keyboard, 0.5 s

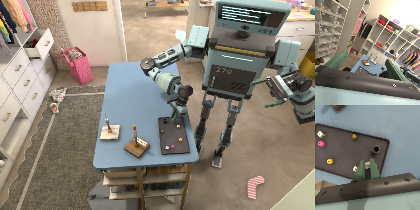R 91 992 871, -33 93 -19, -51 0 86, 15. L 454 616 684, -95 7 -30, -31 -27 91, 110. Base. Camera 1046, 0 71 71, 100 1 0

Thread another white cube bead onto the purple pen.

R> a65 r72 s14 e7 x5
